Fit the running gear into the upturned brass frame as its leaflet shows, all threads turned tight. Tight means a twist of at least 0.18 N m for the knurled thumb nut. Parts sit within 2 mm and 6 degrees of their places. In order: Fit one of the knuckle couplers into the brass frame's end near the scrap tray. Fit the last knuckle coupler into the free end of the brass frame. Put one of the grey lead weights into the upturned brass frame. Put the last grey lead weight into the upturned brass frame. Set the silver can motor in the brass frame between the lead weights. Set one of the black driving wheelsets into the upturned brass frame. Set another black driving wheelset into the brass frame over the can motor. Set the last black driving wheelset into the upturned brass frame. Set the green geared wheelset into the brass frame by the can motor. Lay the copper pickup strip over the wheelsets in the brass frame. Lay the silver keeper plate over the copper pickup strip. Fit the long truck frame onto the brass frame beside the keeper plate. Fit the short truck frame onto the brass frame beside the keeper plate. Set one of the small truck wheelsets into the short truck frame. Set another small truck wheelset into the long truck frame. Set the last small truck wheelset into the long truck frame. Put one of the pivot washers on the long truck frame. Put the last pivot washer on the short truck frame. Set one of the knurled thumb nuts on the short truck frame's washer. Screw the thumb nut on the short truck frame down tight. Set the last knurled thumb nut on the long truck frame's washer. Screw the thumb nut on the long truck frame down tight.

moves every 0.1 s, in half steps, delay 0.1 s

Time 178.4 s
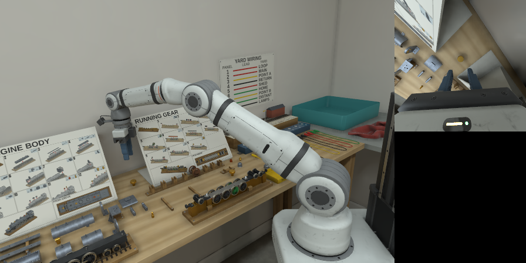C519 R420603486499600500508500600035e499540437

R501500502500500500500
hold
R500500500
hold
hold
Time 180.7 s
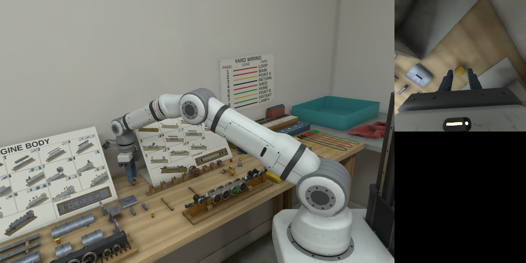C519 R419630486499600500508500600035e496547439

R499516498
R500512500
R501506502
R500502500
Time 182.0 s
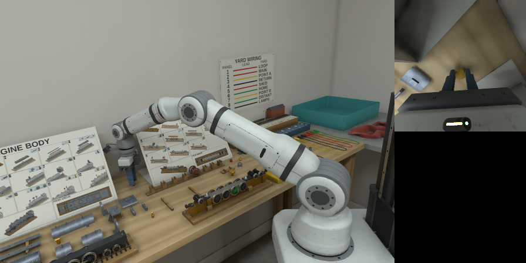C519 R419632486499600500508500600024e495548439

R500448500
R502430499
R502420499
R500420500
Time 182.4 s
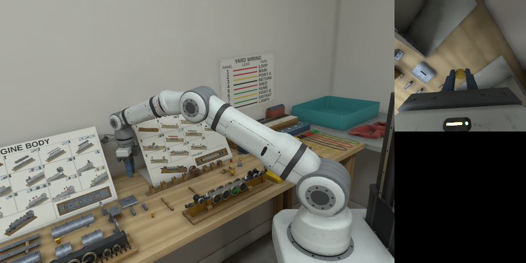C519 R419619486499600500508500600024e498543438

R500426500
R503434497500498500500
R515456489500488500500
R531480479500472500500
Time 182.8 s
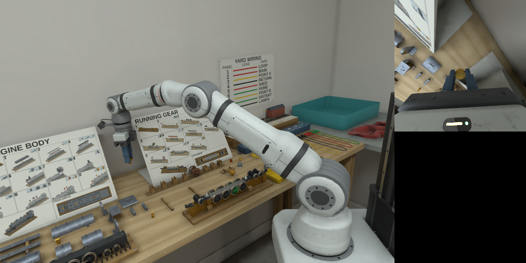C519 R421605485499600500504500600024e500539436

R555494463500448500500
R578496447500428500500
R591496437500418500500
R595498436499414498500
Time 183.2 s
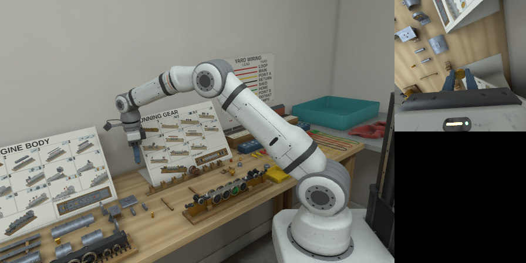C519 R436604475498600500457499590024e513520428

R595500436499412498500
R595500436499410498500
R597500435499410498500
R597500435499412498500
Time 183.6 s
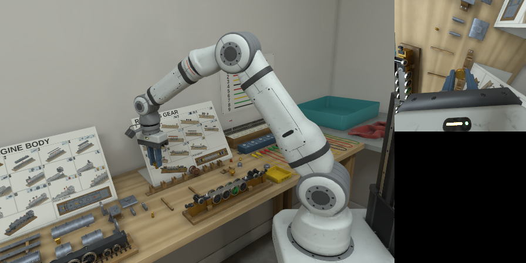C519 R456605461499600500410499544024e528506418

R595498436499412498500
R595498436500412500500
R595500436500412500500
R595500437499412498500
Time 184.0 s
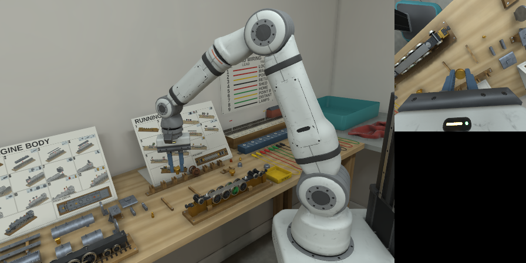C519 R477605447498600501402499479024e546497407

R590506439499416498500
R581516446499424498500
R558530460499444498500
R534542476497468499500
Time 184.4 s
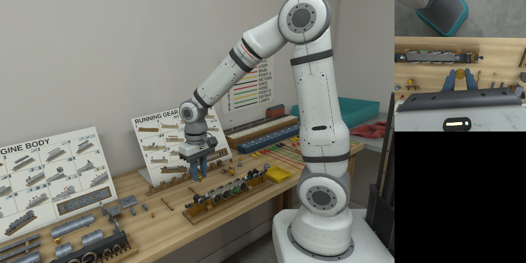C519 R494609436499600501427500432024e559494399

R514540491497486499500
R504530499500496500500
R500514500
hold
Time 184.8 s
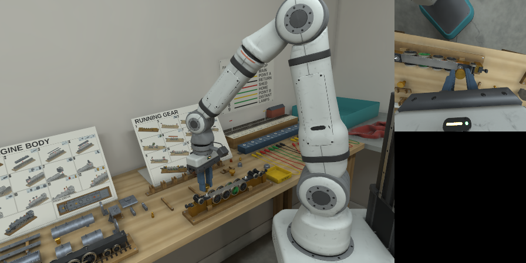C519 R496615435499600500431500427024e556494400

R500500500
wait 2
R500504500
R500510500
R499510503
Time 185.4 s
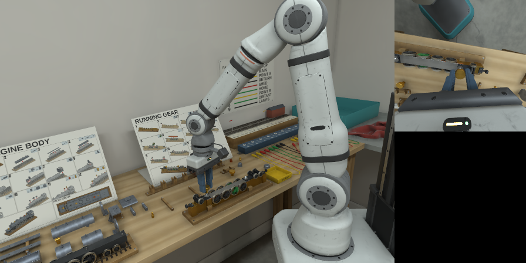C519 R496616435499600500431500427024e555495401

hold
R500500500
hold
hold
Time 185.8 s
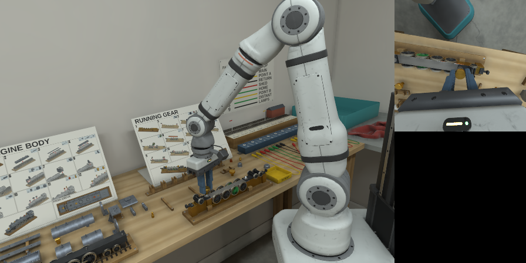C519 R496617435499600500431500427024e555495401

hold
R500502500
R500506500
R500506500
R500504500500508500500
R500502500500550500500
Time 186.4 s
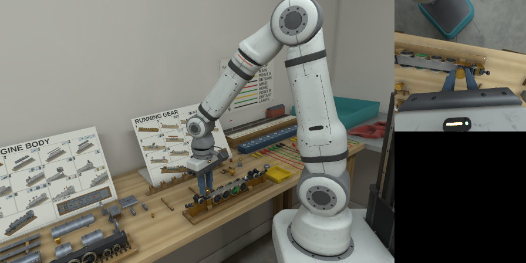C519 R496618435499600500431500428024e554495402

R498500501500594500500
R498500501500614500500
R498500501500620500500
R498500501500620500500
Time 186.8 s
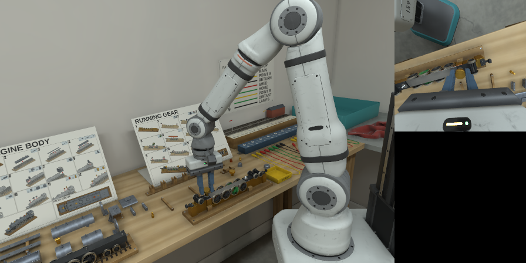C519 R496618435499600500401499488023e554495402

R498500501500620500500
R499500503500620500500
R499500503500620500500
R499500503500620500500
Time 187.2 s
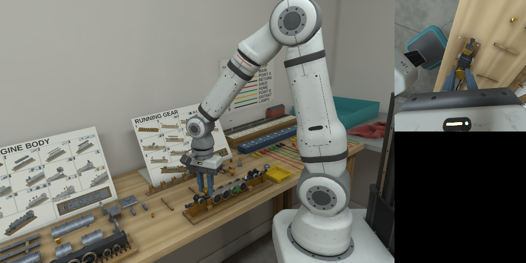C519 R496618435499600500429500570023e553495402

R501500502500620500500
R501500502502620499500
R501500502502620499500
R501500502500620500500
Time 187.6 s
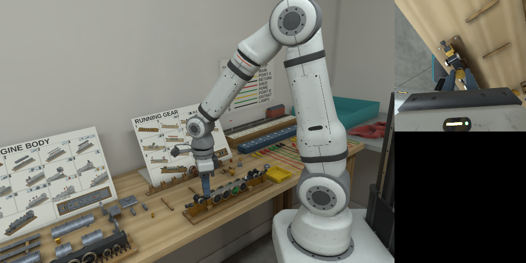C519 R496618435500600500510500599024e553495402

R501500502500620500500
R501500502500620500500
R500500500500620500500
R502500499500620500500
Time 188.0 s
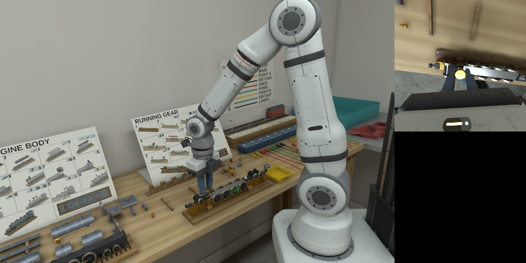C519 R496618435499600500584501554023e553495402

R502500499500620500500
R502500499500620500500
R502500499500618500500
R499500498500618500500
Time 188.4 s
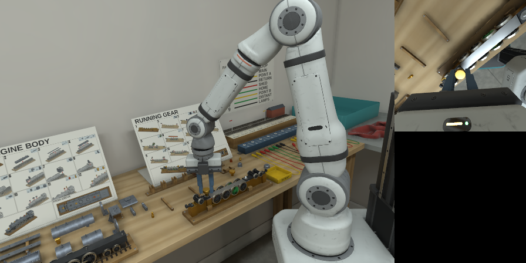C519 R496618435499600500595501468023e554495402

R499500498500620500500
R499500498500620500500
R499500498500620500500
R499500498500620500500
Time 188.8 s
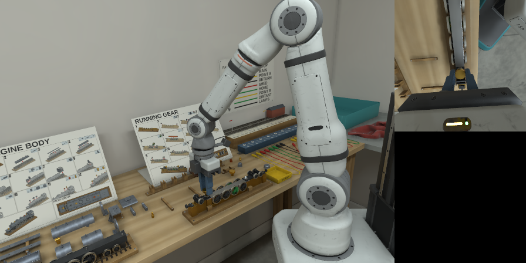C519 R496619435499600500534500406023e554495402

R499500498500612500500
R499500498500570500500
R499500498500526500500
hold
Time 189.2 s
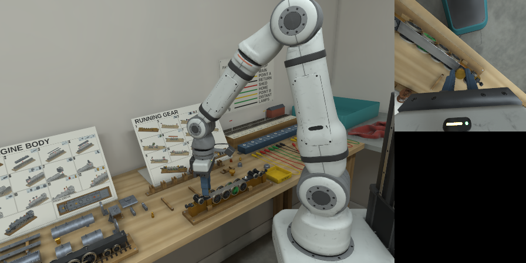C519 R496619435499600500471500404023e554495402

hold
R499500498500498500510
R499500498500498500507
hold
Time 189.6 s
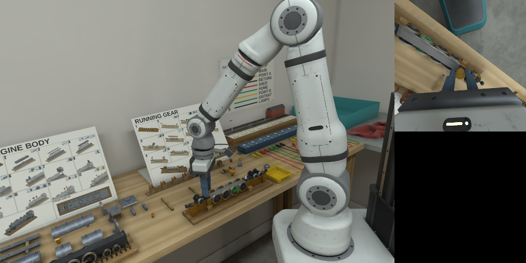C519 R496619435499600500470500405028e554495402

hold
R501500502500492500500
R501500502500450500500
R498500501500406500500
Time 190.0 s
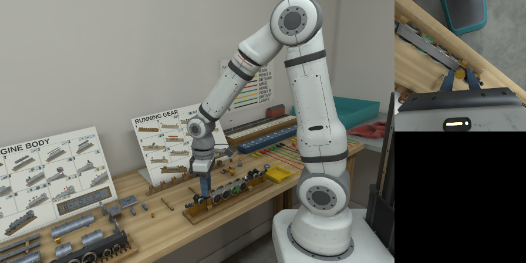C519 R496619435499600500485500401030e554495402

R500500500500384500500
R500498500499380498500
R500498500500380500500
R500500500500380500500
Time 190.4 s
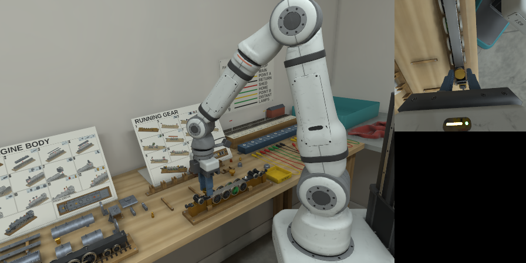C519 R496618435499600500567501426030e554495402

R501500502500382500500
R500500500500380500500
R500500500500380500500
R500500500499380498500
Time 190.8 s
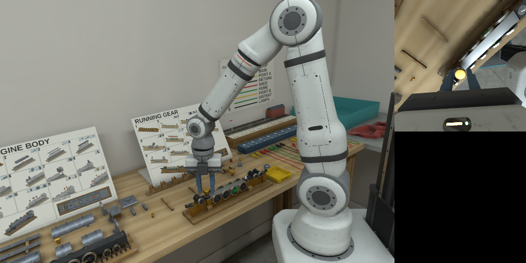C519 R496619435499600500600501506030e554495402

R501500502499380498500
R500500500500380500500
R500498500500382500500
R500498500500382500500
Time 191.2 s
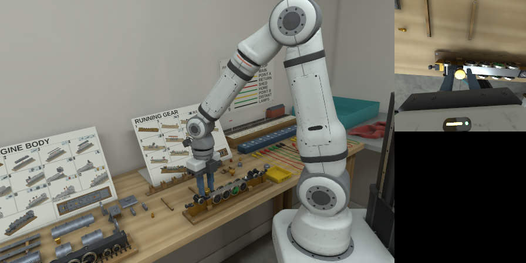C519 R496618435499600500558500581030e554495402

R498500501500380500500
R500500500500380500500
R500500500500380500500
R500500500500380500500
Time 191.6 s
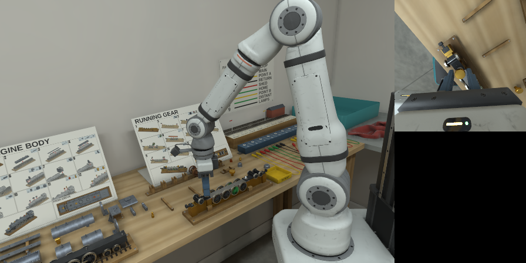C519 R496618435499600500472499596030e554495402

R500500500500380500500
R500500500500380500500
R500500500500380500500
R500500500500380500500
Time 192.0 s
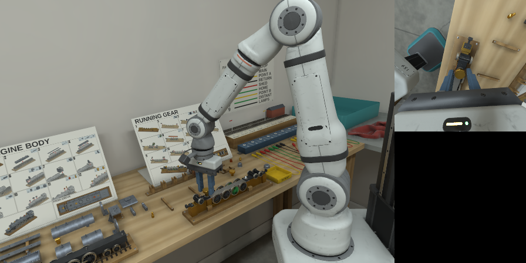C519 R496619435499600500408499538030e554495402

R500500500500380500500
R500500500500382500500
R500498500500382500500
R499498498500388500469
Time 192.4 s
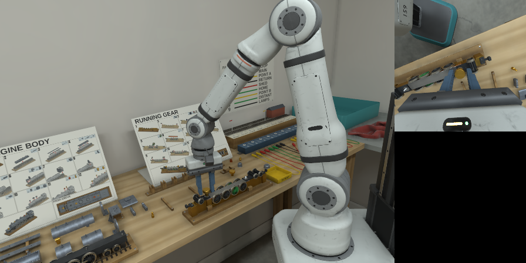C519 R496619435499600500412499452030e553495402

R499500498500430500500
R500500500500474500500
hold
hold
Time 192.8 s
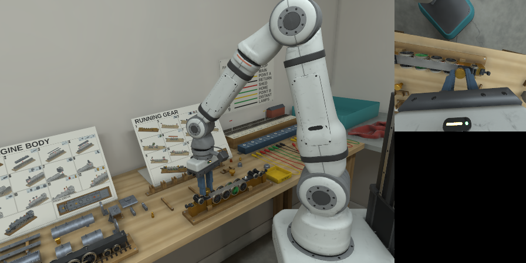C519 R496619435500600500432500427024e553495402

hold
R500500500500510500500
R500500500500550500500
R500500500500594500500
R500500500500616500500
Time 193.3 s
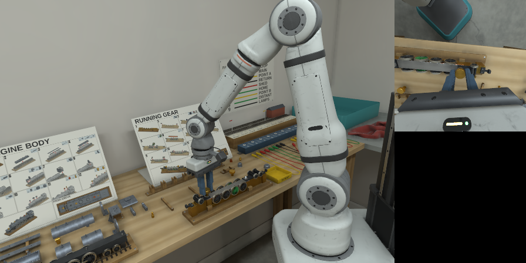C519 R496619435499600500416500446024e553495402

R498500501500620500500
R498500501500620500500
R498500501502620499500
R498500501502620499500
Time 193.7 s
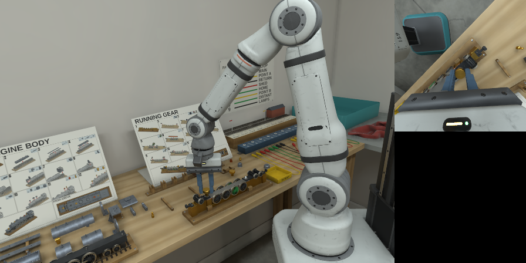C519 R496619435499600500405499532024e553495402

R498500501500620500500
R498500501500620500500
R498500501500620500500
R498500501500618500500
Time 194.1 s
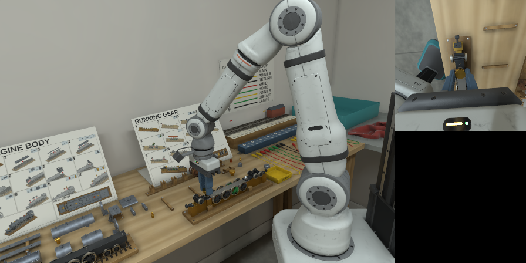C519 R496619435500600500466500594024e553495402

R500500500500618500500
R500500500500620500500
R500500500500620500500
R500500500502620499500
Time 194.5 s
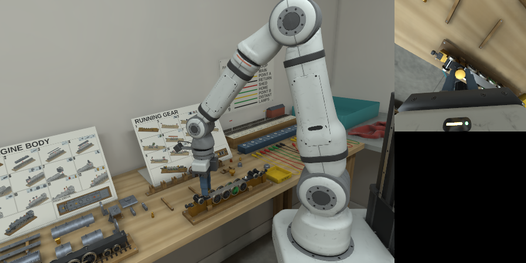C519 R496619435500600500552501585024e553495402

R500498500502620499500
R500498500500620500500
R500498500500620500500
R500498500500620500500
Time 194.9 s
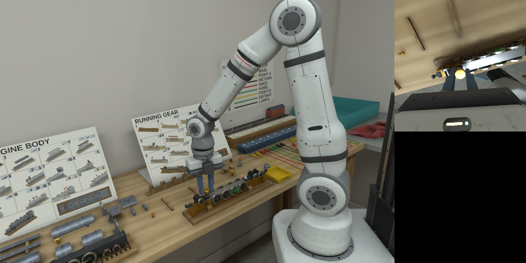C519 R496619435499600500599501512024e553495402

R500498500500620500500
R500498500502620499500
R500498500502620499500
R500498500500620500500
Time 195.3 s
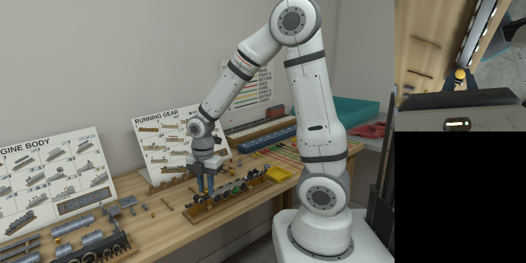C519 R496619435499600500571501430024e553495402

R500498500500620500500
R500498500500620500500
R500498500500612500500
R500498500500570500500
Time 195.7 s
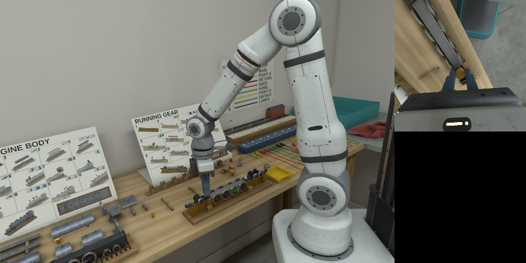C519 R496619435499600500490500400024e553495402

hold
R500498500500504500500
hold
hold
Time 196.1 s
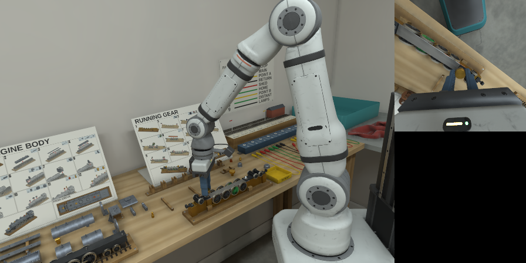C519 R496619435499600500470500405024e553495402

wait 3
R499496498
hold
hold
R499496498500500500510
R499496498500500500507
hold
hold
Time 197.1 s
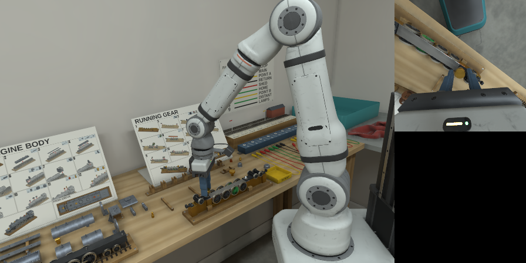C519 R496618435499600500470500405032e554495402

R501500502500472500500
R501500502500426500500
R500500500500392500500
R500502500500382500500
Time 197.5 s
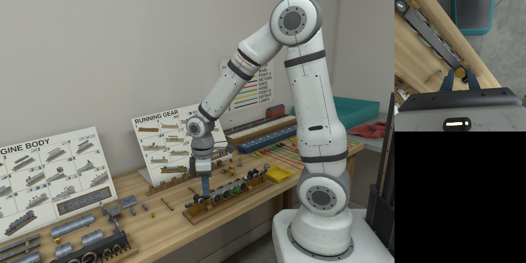C519 R496618435499600500517500401031e554495402

R502502499500380500500
R502500499500380500500
R500500500500380500500
R500500500500380500500
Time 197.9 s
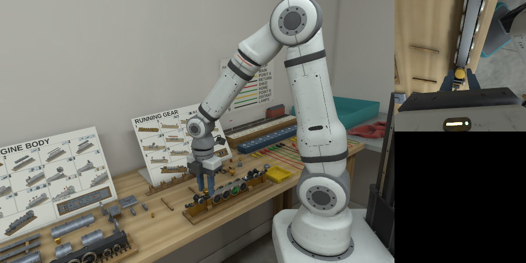C519 R496618435499600500588501452031e554495402

R500500500500380500500
R501498502499382498500
R501498502499382498500
R500500500498380501500
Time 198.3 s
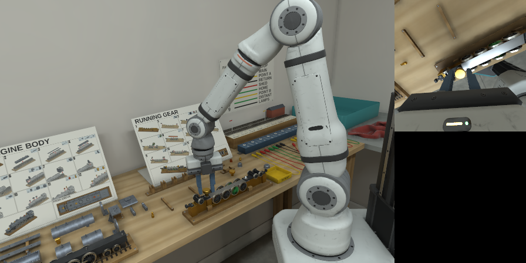C519 R496618435500600500592500538031e554495402

R500500500498380501500
R500500500500380500500
R500500500500380500500
R500500500500380500500
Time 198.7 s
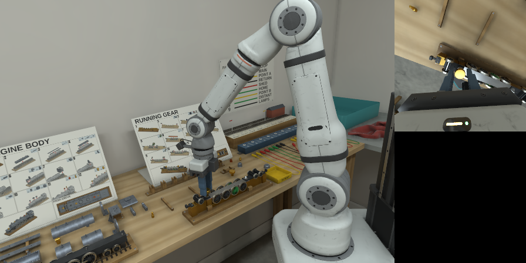C519 R496618435499600500528500596031e554495402

R500500500500380500500
R498500501500380500500
R500500500500380500500
R500500500500380500500
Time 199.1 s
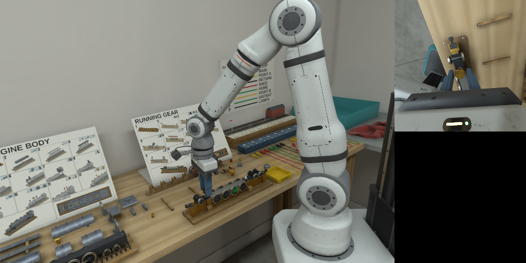C519 R496619435500600500442500581031e553495402

R500498500500382500500
R500498500500382500500
R499500498500380500500
R499500498500380500500
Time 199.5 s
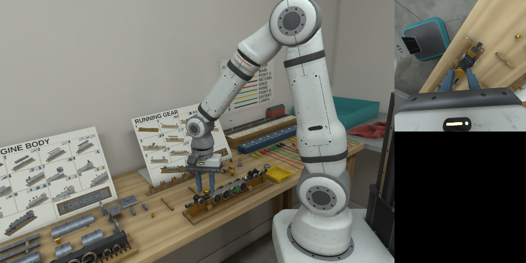C519 R496618435500600500400500506031e553495402

R500500500500380500500
R500500500500380500500
R500500500500408500469
R500500500498454501500
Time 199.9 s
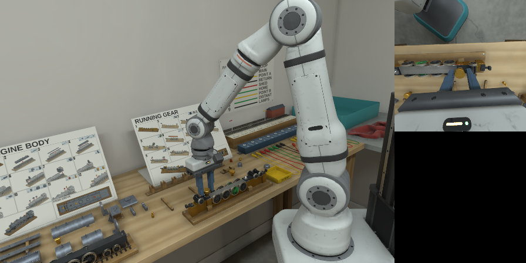C519 R495618435500600501428500431031e553495402

hold
R500500500500500500500
hold
hold
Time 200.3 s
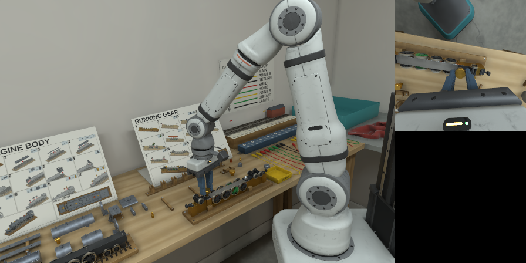C519 R496619435499600500432500427024e553495402

R499500498500528500500
R499500498500576500500
R500500500500608500500
R500500500500620500500
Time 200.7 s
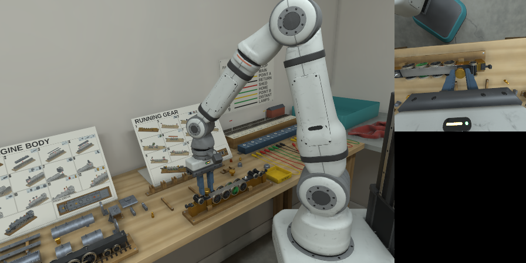C519 R496619435499600500406499466024e553495402

R500500500500622500500
R500498500502620499500
R498498501502620499500
R498498501500620500500
